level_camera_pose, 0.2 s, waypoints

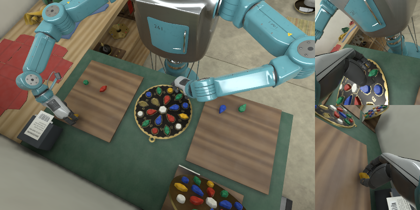R -435 691 252, 0 100 0, 62 0 -79, 17, tips 15 30 124, 21 62 125, 4 62 125. L 63 678 347, 0 100 0, 64 0 -77, 37, tips 15 -21 124, 21 -73 126, 4 -72 126. Base. Camera 732, -7 92 39, 100 7 0
R391673313500600500562500421017t500500500i500500500m500500500 L516669337500600500564500423037t500500500i500500500m500500500 B500500500

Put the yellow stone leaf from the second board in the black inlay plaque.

R398669314500600500555500416002t501509498i500493498m500496499 L522669335500600500567500425036t500499500i500501500
